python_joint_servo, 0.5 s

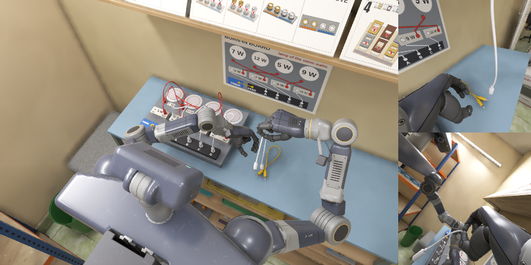R joints 41 70 -34 86 130 -96 -42, 406 -119 373, -12 64 -76, -14 75 65, 0, tips 18 39 107, 19 51 108, 7 45 63, -10 43 56, -22 41 51. L joints 27 60 -71 96 65 -63 36, 471 -61 121, -26 -42 -87, -85 52 0, 24, tips 15 -27 124, 24 -66 125, 6 -66 125, -10 -40 66, -22 -39 60. Torso joints 525. Base. Camera -108 -265 1202, 44 33 -83, 48 -87 -9
right.servo_j([0.723, 1.218, -0.596, 1.500, 2.266, -1.667, -0.724])
right.gripper.move(0.000)
right.move_thumb(0.018, 0.039, 0.107)
right.move_index(0.019, 0.051, 0.108)
right.move_middle(0.007, 0.045, 0.063)
right.move_ring(-0.010, 0.043, 0.056)
right.move_little(-0.022, 0.041, 0.051)
left.servo_j([0.480, 1.039, -1.246, 1.668, 1.142, -1.101, 0.629])
left.gripper.move(0.024)
left.move_thumb(0.015, -0.027, 0.124)
left.move_index(0.024, -0.066, 0.125)
left.move_middle(0.006, -0.066, 0.125)
left.move_ring(-0.010, -0.040, 0.066)
left.move_little(-0.022, -0.039, 0.060)
torso.move(0.525)
base.move(0.000, 0.000, 0.000)

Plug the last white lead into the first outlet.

right.move_thumb(0.019, 0.047, 0.102)
right.move_index(0.021, 0.044, 0.103)
right.move_little(-0.021, 0.041, 0.051)
left.move_ring(-0.010, -0.040, 0.067)
left.move_little(-0.021, -0.039, 0.059)
